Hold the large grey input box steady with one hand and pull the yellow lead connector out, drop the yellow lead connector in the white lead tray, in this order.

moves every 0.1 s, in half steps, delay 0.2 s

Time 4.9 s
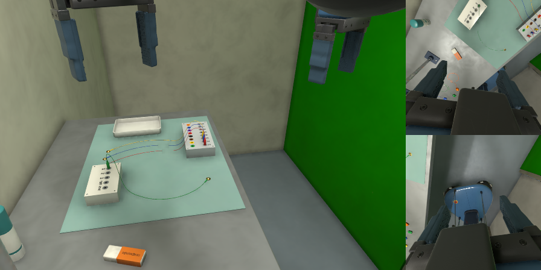C528 R560535379500600500577500564094e621500334 L469523349500600500577500564094e520487292

hold
B501499501
B504497502
B508494504
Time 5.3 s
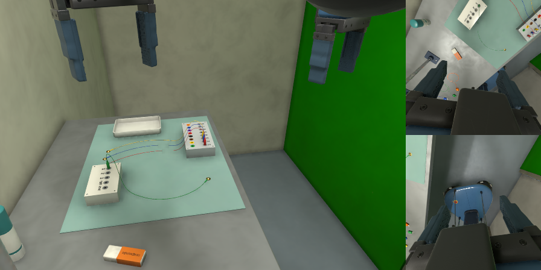C528 R560535379500600500577500564094e621500334 L469523349500600500577500564094e520487292

B511491506
B515488508
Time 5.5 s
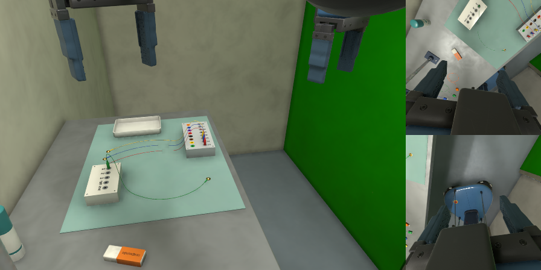C528 R559535380500600500577500564094e621500335 L469523350500600500577500564094e520487293

B519486510
B522484513
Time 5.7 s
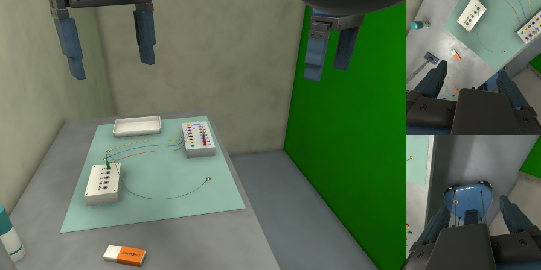C528 R558535383500600500576500565094e621500338 L468523352500600500576500565094e520487295

B524481514
B527479515
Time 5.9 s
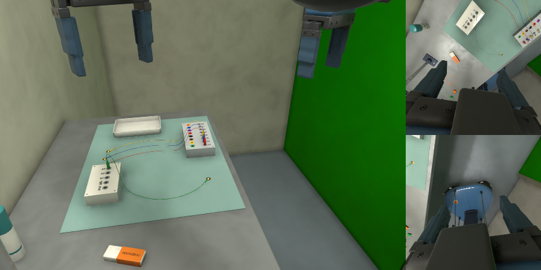C528 R556535388500600500575500566094e619500343 L467523355500600500575500566094e519487299

B530478517
R500500502 L500500502 B532476518
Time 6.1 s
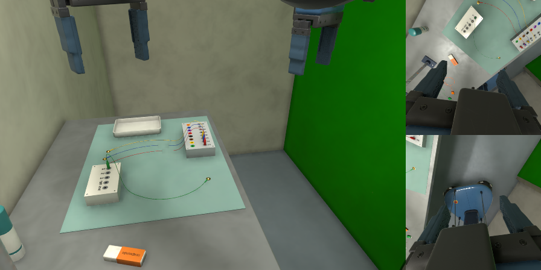C528 R553535394500600500574500568094e618500350 L465523359500600500574500568094e518487303

B533474518
B534474519
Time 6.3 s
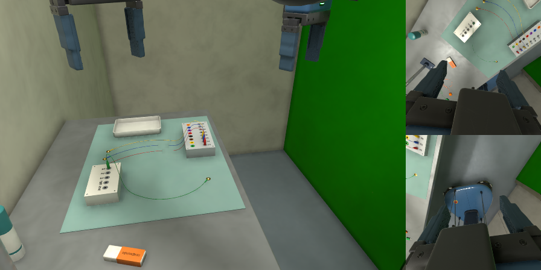C528 R550535401500600500572500570094e615500359 L462523364500600500572500570094e517487309

B535474520
B536473520
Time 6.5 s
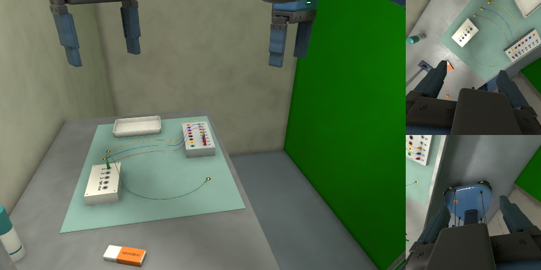C528 R546535409500600500570500572094e613500368 L459523369500600500570500572094e516487316

B536473520
B535474520
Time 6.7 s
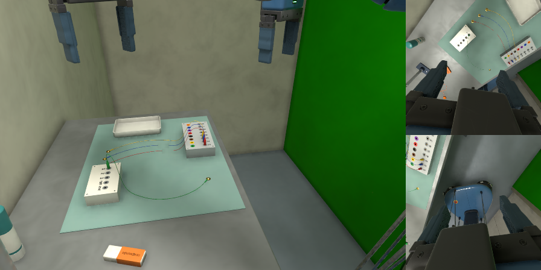C528 R541535417500600500568500574094e609500378 L456523375500600500567500574094e515487323

B534474519
B533475518
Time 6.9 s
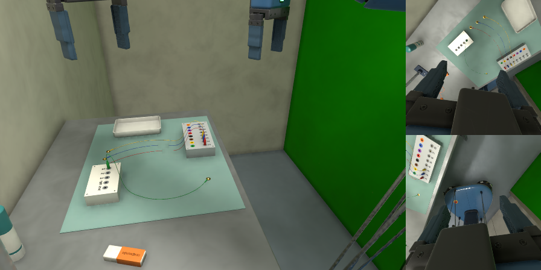C528 R536535425500600500565500576094e606500388 L452523380500600500565500576094e513487330

B531476517
B529478516
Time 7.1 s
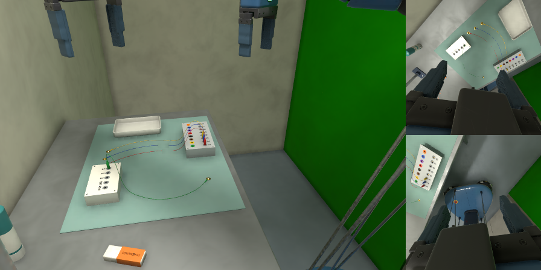C528 R531535432500600500563500578094e602500398 L449523385500600500563500578094e511487337

B526480515
B524482513
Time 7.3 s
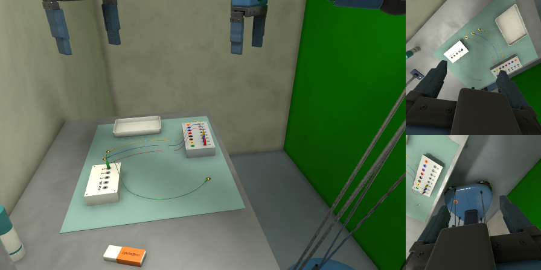C528 R527535439500600500561500579094e598500406 L446523389500600500561500579094e509487343

B521484512
B517487510
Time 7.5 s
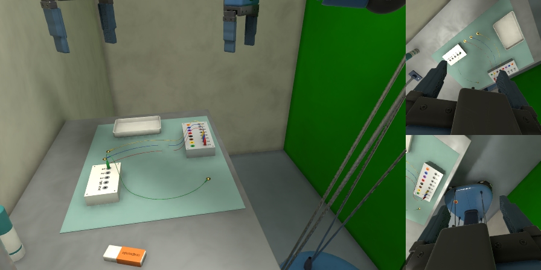C528 R523535444500600500559500581094e595500413 L443523393500600500559500581094e507487348

B513490508
B510492506
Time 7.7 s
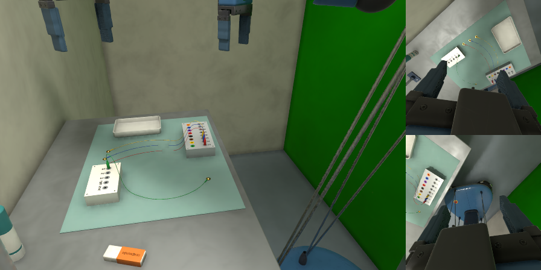C528 R520535448500600500558500582094e592500419 L441523395500600500558500582094e505487352

B507495504
hold
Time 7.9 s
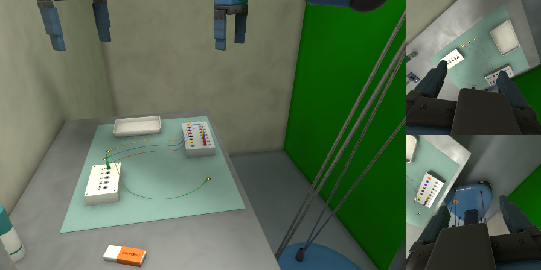C528 R518535451500600500557500582094e590500423 L439523397500600500557500582094e504487355

hold
hold
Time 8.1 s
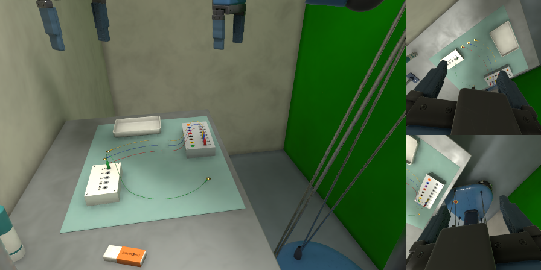C528 R517535452500600500556500583094e589500425 L439523398500600500556500583094e504487356

hold
hold
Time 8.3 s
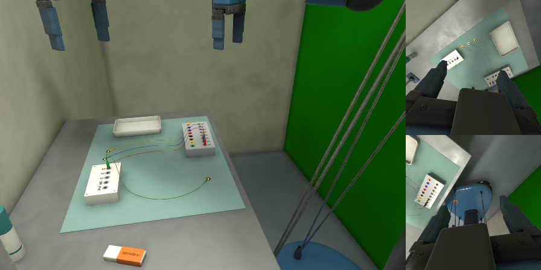C528 R517535451500600500556500583094e589500425 L439523397500600500556500583094e503487356

hold
hold
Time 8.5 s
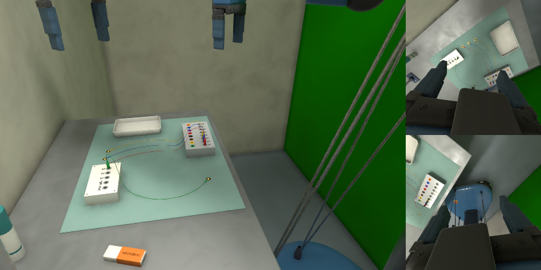C528 R517535451500600500556500583094e589500425 L439523397500600500556500583094e503487356

R500508500e500508500 L500508500e500508500
R500522498e500522500 L500522498e500522500
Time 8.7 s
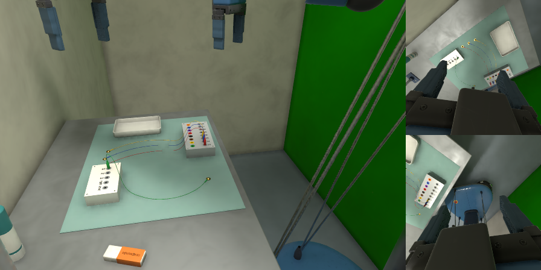C528 R517535451500600500556500583094e589500425 L439523397500600500556500583094e503487356

R502536498e500536500 L502536498e500536500
R500546500e502542500 L500548500e502542500
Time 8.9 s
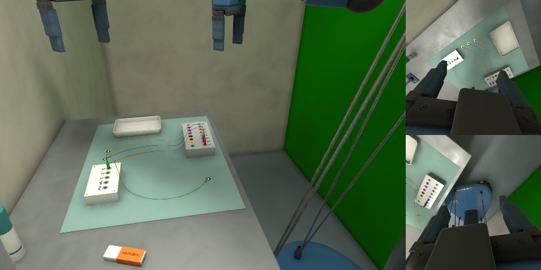C528 R517537451500600500556500583094e589500425 L439525397500600500556500583094e503488356

R500550502e502542500 L500550502e502542500
R500544502e502540500 L500544502e500540500
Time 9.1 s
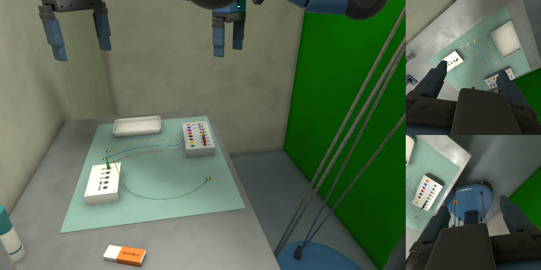C528 R517542451500600500556500583094e589504425 L439529397500600500556500583094e504492356

R500540500e500540500 L500538500e500540500
R500540498e500540500 L500538498e500540500
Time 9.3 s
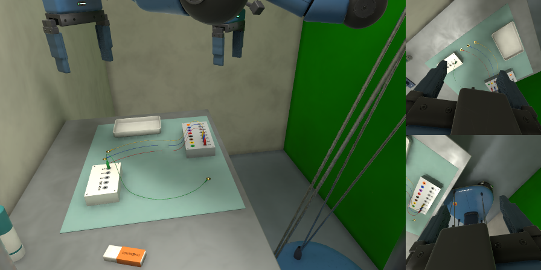C528 R517547451500600500556500583094e590509425 L439535397500600500556500583094e504496356

R500538498e500540500 L500536498e500540500
R502528500e498540500 L502528500e498538502
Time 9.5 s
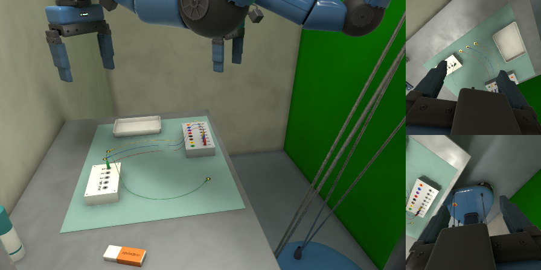C528 R517552451500600500556500583094e590513425 L439539397500600500556500583094e504501356

Re496526501 L500514500e498526502
L500502500
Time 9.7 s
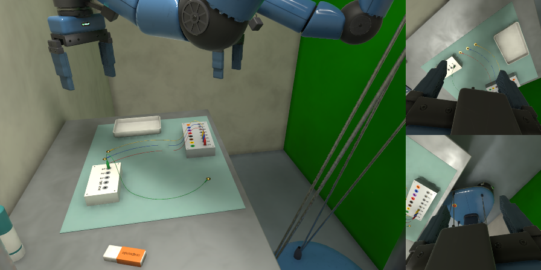C528 R517556451500600500556500583094e590518425 L439543397500600500556500583094e504505356

hold
hold
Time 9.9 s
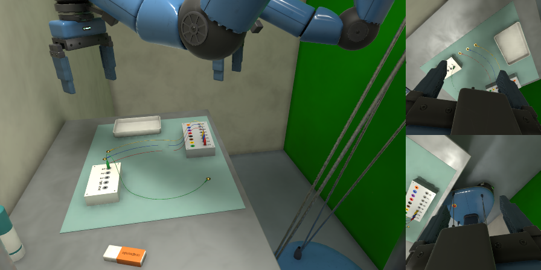C528 R517556451500600500556500583094e589521425 L439544397500600500556500583094e503509356

hold
R491510494493506497496 L515506505500506500460
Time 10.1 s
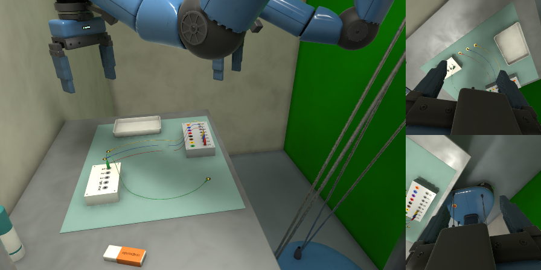C528 R517556451500600500556500583094e589521425 L439544397500600500556500583094e503508356

R479520486487512495500 L531512510500512500460
R470526482482516493500 L546516515500518500460
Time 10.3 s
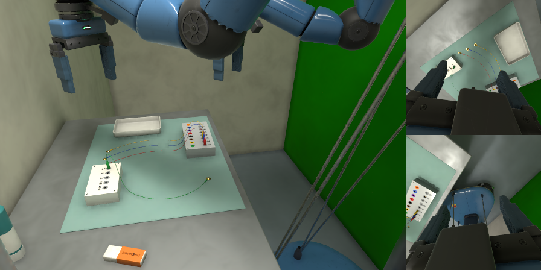C528 R517557451500600499557500582094e589521425 L439544397500600500557500582094e503508356

R465528476478520492500 L558520517500522500500
R464526474476524491500 L565522518500526500460
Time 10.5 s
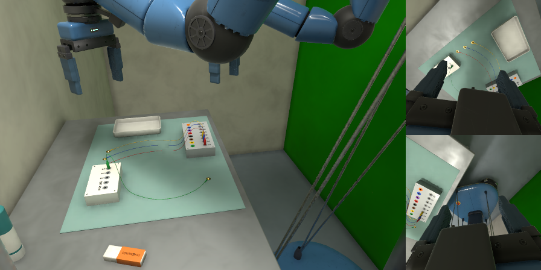C528 R514559449502600493561504579090e587520426 L443546399500600500561500579093e506510356

R468524474475524489500 L567522519500528500460
R470522473475524487500 L569522517500528500461
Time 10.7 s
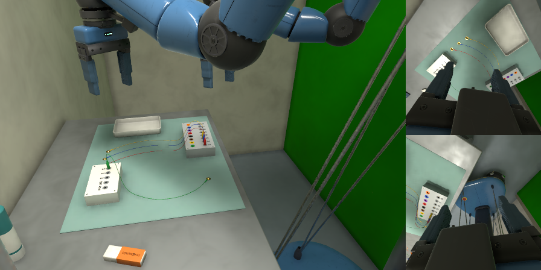C528 R510563446505599484568508573090e582519428 L450548401500600500568500573064e510512355

R470518473475524487500 L570522515500526498500
R472514473477524488500 L570522513500526498500
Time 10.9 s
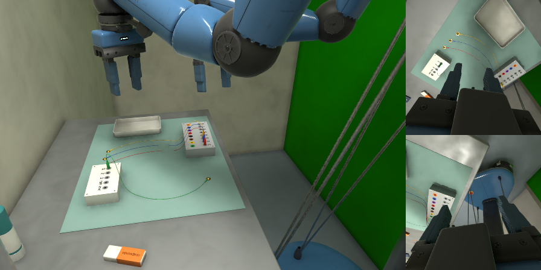C528 R507565443508596474575511565090e577518430 L458551403499600500576500565035e515514354

R475512474477524488500 L570522513500528500500
R475508474477524486500 L569520511500528500500
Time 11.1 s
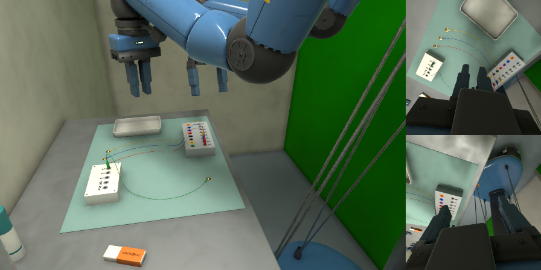C528 R503567440510593465581513557090e573516432 L465553404500600500582500557018e520516352

R475504476479524486500 L569518509500526498500
R477504476478524484500 L569518507500526498500
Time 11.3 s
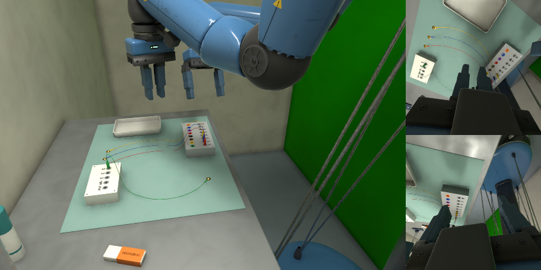C528 R500569437511589456587513548090e569514433 L473556406499600500588501548018e525518350

R477502476478524484500 L566520505502528500500
R477498478480524484500 L566520503502528500500
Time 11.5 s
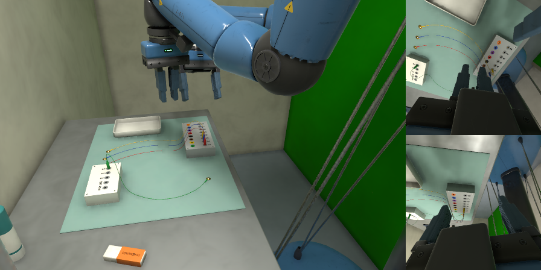C528 R498569435512584447592511539090e565512435 L481558407500600499592500539018e529519348

R481500475480522484500 L566522501500526500500
R485516468483520485500 L551530502500520500500
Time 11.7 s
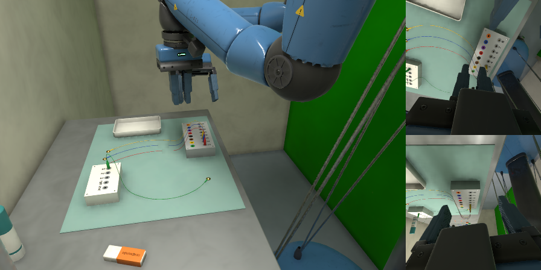C528 R495569432512579440595508529090e561509437 L488560407500600500596500528018e533521346

R490532461487516488500 L533538502500512498500
R495536464493508495500 L515536501500506498500
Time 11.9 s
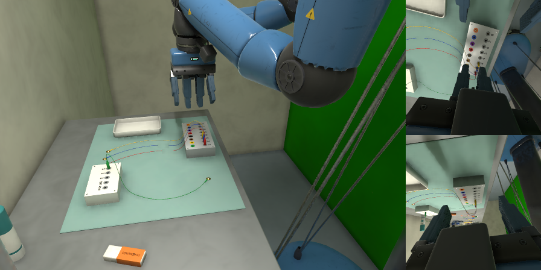C528 R493570429512573433598503521090e558507439 L495563408499600500598501519018e537521343

R499530474 L504528499
R502518487500500500500 L500516500
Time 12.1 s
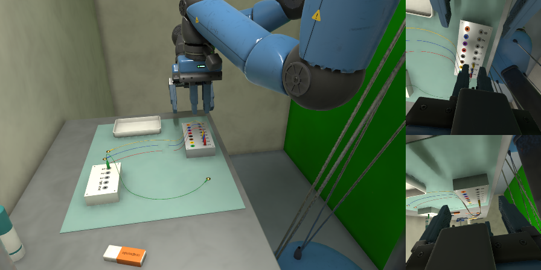C528 R492574425512570429599500516090e556505439 L498567408500600500599500515018e538522341

R501506496
hold
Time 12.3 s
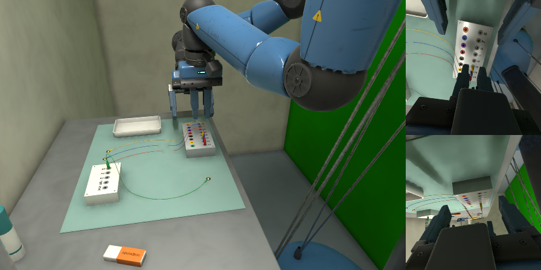C528 R492577422511569429599500516090e555505438 L498570408500600500599500515018e539522340

hold
R502508491500502500500 L502514502
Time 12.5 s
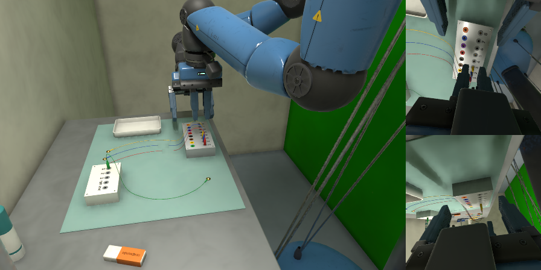C528 R492577422511569429599500516090e554504438 L498570408500600500599500515018e539522340

R504518481 L503532504
R507522476500502500500 L503540504
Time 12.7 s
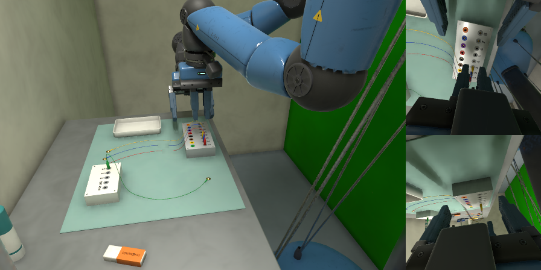C528 R492577422511569429599500515090e554505438 L498570408500600500599500515018e539522340

R507522476 L503536504
R506520478500502502500 L504530497
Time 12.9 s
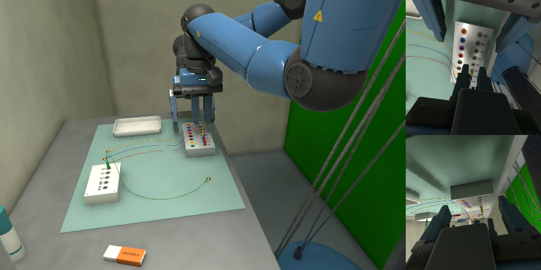C528 R493580419511569429599500515090e555505437 L498575409500600500599500515018e539522340

R503516483500502502465 L504522489502502500500
R502510491 L503512483
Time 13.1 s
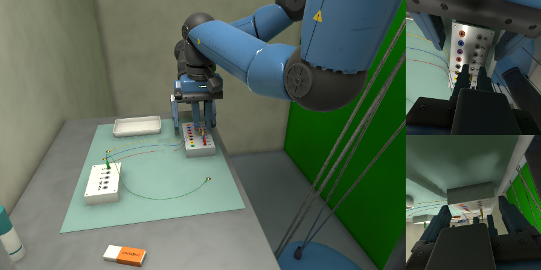C528 R494582417510569429599500514090e556506436 L498578409500600500599500515018e539522340

L503504483
L502502489
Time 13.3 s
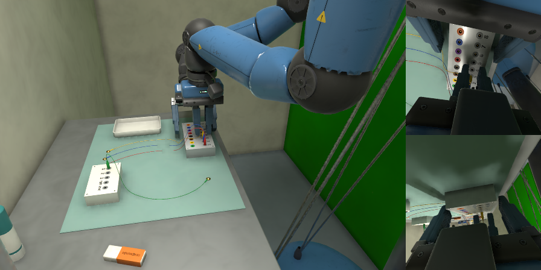C528 R494584415509570429599501513090e556507435 L499581407500600500599500514018e539522339

hold
L500498500
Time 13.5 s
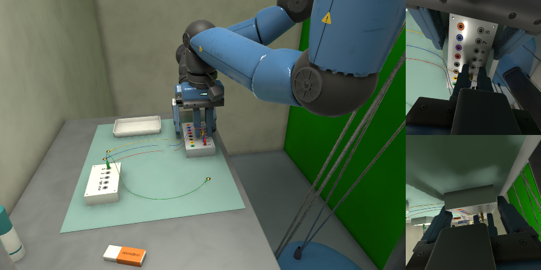C528 R494584415509570429599501513079e556507435 L499581405500600500599500514018e540522337

hold
hold
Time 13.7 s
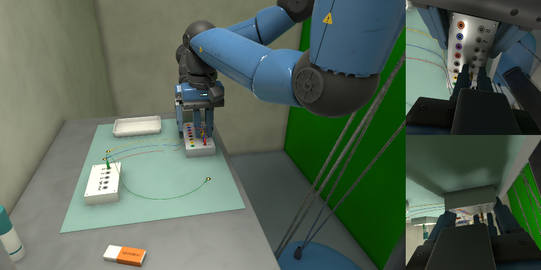C528 R494584415509570429599501513070e556507435 L499581405500600500599500514018e541522337

hold
R500502500
R500506500 L498500500500500500482
hold
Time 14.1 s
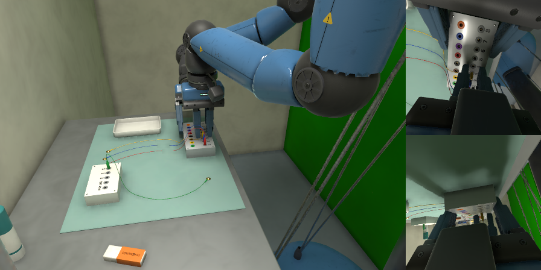C528 R494584415509570429599501513070e556507435 L499581405500600500599500514018e541522337

hold
hold
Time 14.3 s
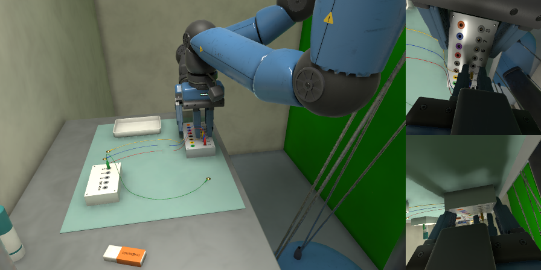C528 R494584415509570429599501513070e556506435 L499581405500600500599500514018e540522337

hold
hold
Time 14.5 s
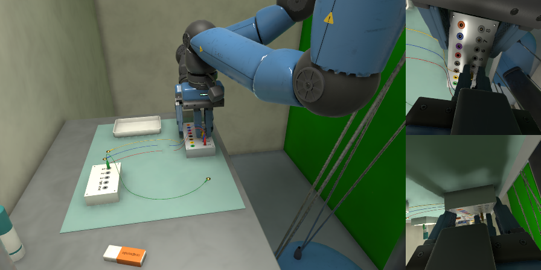C528 R494584415509570429599501513070e556506435 L499581405500600500599500514007e540522337

hold
L500498502
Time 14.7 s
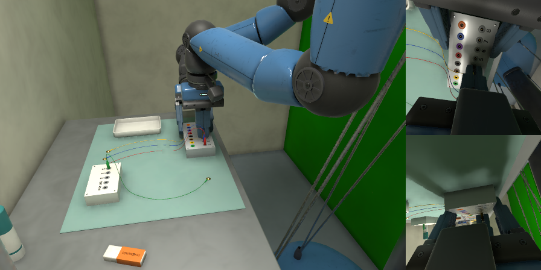C528 R494584415509570429599501513070e556506435 L499581405500600500599500514005e540522337

L500494502
L500490502500500500500
L500484502
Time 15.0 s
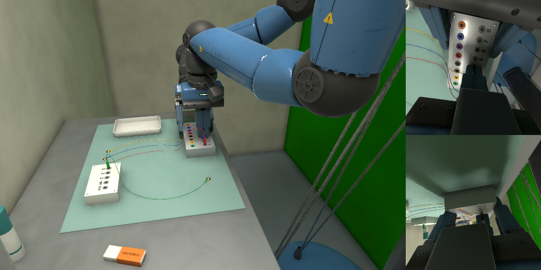C528 R494584415509570429599501514070e556506435 L499581405500600500599500514005e540522337

L500474500
L500470500
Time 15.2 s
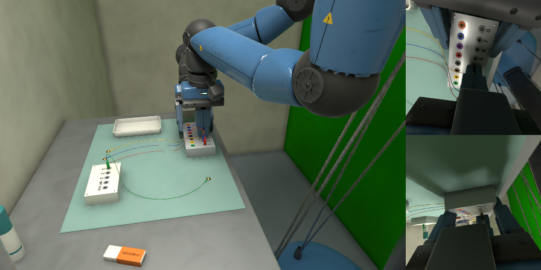C528 R494584415510569428599501514070e556506435 L499580405500600500599500514005e541522337

L500470500
L498470502
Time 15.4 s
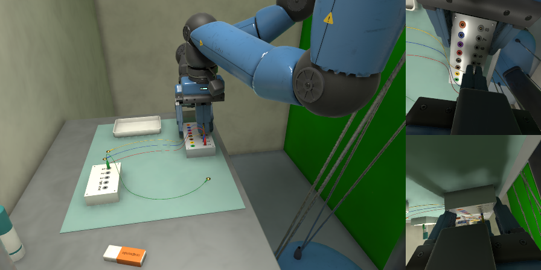C528 R494584415509570429599501514070e556506435 L499577405500600501599500514005e541522337

L498474502
L500482500
